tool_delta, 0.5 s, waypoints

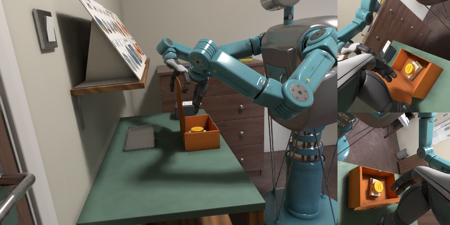R 21 243 1165, -21 95 -22, 71 0 -70, 59, tips 15 10 124, 21 84 125, 4 84 125. L 76 248 885, -24 96 11, -14 7 -99, 60, tips 15 -9 125, 21 -84 126, 4 -85 125. Base. Camera 1205, -3 28 96, 100 9 0

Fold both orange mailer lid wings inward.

R500500500500500500501t500500500i500500500m500500500 L454468509510496562501t500500500i500500500m500501500 B500500500
